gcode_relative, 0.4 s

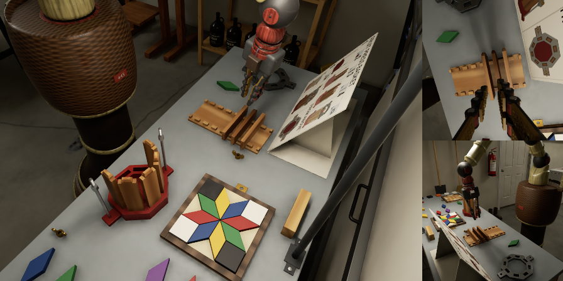R 664 76 171, -16 9 -98, 97 -17 -17, 19. Base. Camera 908 -548 719, -33 57 -75, 84 53 3

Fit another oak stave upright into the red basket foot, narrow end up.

G91 G1 X23.7 Y54.2 Z-58.5 A-16.0 B-4.5 C9.3 S19.3
